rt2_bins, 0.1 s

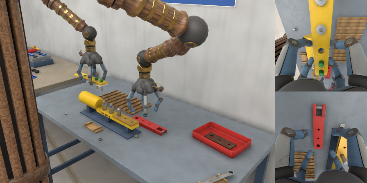R 581 -57 109, -1 0 -100, -74 67 0, 102, tips 0 -61 179, 61 0 179, 0 61 179, -61 0 179. L 522 322 194, 0 0 -100, 71 70 0, 80, tips 0 50 178, 50 -1 178, 1 -49 178, -49 2 178. Base. Camera -339 -927 735, 65 65 -38, 71 -71 0

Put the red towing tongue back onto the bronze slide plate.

0 132 127 121 128 128 128 122 128 128 128 128 128 128 128 128 128 128 128 128 128 128 128 128 128 128 171 128 128 128 128 128 128 128 128 128 128 128 128 128 128 128
